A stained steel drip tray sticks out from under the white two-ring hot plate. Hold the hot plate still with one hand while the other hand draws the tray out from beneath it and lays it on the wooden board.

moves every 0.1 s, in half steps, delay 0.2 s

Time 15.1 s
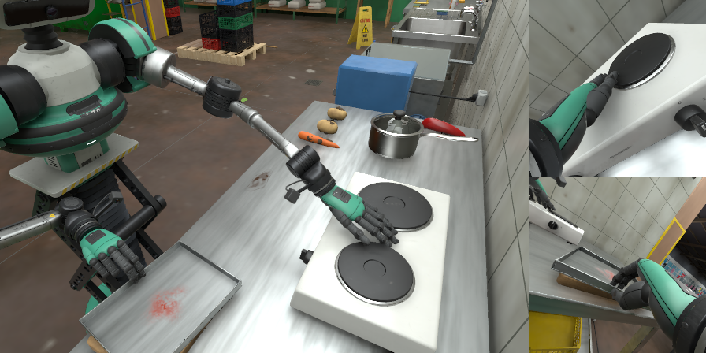C536 R427653366554576464554436445001t516543622i526558626m506559626r490543556l478542551e343604331 L549651388516598490416519552028t555396575i527358598m504349605r482355597l461380588e470594473

R500482500t500489501i499508500m500508499r500499502l500499501 L490444510i497498498m501497497l498497496
R500472500500502500500t500479502i499513501m500513500r500498506l501498505 L487446510m501491493l499498498
R502458507497512497500t499478502i499516501m500516501r500499504l500499504 L483448512i498499498m501490491
R506446518492520494500i499510500m500509500r500497504l500499503 L477452515m500492492
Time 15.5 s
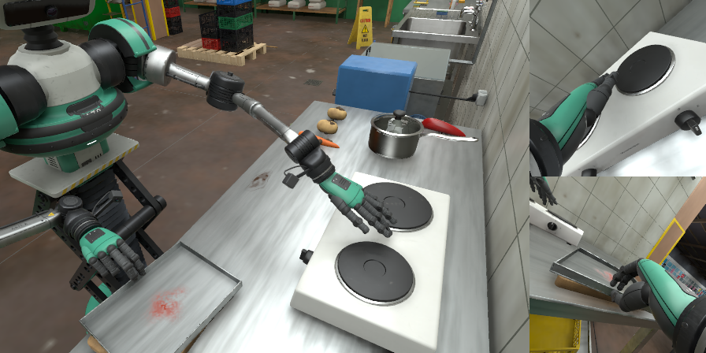C536 R427651366554576464554436445009t516538622i526562625m506563625r490543556l478541551e342603330 L546641390514599491416516552023t555396575i529356597m504359614r482355597l461378586e472590478

R511442534492524494500i499505500r500499505l500500502 L474458520e504498539
R512442548492526494500e549584560 L471462523i500499498m500497497
R516450557492526494500r500501503l501500502e523606596 L467472525i500499498
R515462558492524494500e503606618 L467478522i500498497
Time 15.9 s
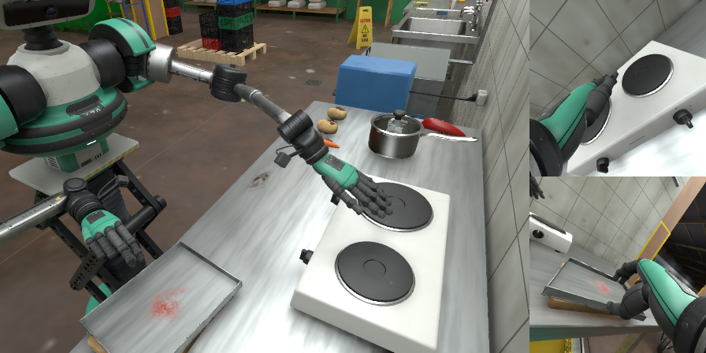C536 R428640369551573455545432442045t515517624i524577625m506577625r490539563l478540556e349610334 L542631393514599491416516552029t555396575i527357598m504348603r482355597l460377585e474588486

R511474547493522497500r500500501l500500502e499584612 L472486519i500498497m500500499
R508484535493518497500e501556591 L482492513
R506494518494510498500e500528551 L492498507m500500499
L497500500500500500500
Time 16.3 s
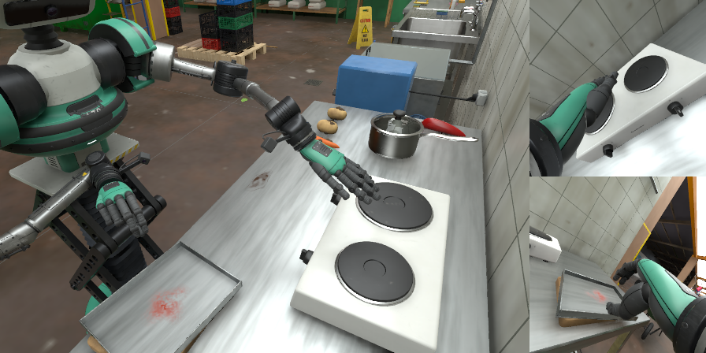C536 R431631381545569442531428438046t515516624i524577626m506577625r490540566l479540558e352631356 L535626398513599491416516552029t555396575i527359600m504347602r482355597l460377585e474588494

Rl501499501 Lm500500501
hold
hold
hold
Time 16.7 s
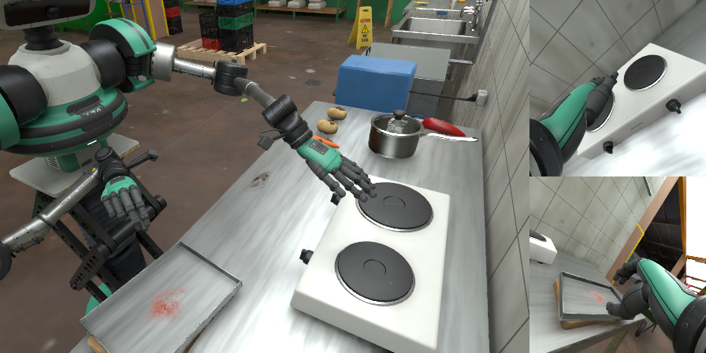C536 R432631383542567439528426439046t515516624i524577626m506577625r490540566l479539559e352635362 L534626399513599491416516552029t555396575i527359600m504346601r482355597l460377585e474588495

Lm500500499
hold
Lm500500499
hold
